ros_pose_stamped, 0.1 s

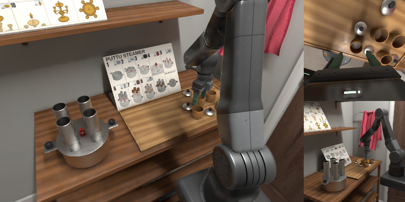R 473 -144 130, 0 1 -100, 49 -87 -1, 73. Base. Camera -124 322 703, 73 -27 -63, -35 -94 -1
pose: {position: {x: 0.4728, y: -0.1436, z: 0.1298}, orientation: {x: -0.968, y: -0.252, z: -0.002, w: 0.004}}
gripper: {position: 0.0732}
base: {forward: 0.0000, left: 0.0000, turn_left: 0.000}

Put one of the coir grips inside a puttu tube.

pose: {position: {x: 0.4731, y: -0.1514, z: 0.1020}, orientation: {x: -0.968, y: -0.252, z: -0.002, w: 0.001}}
base: {forward: 0.0001, left: -0.0001, turn_left: 0.000}
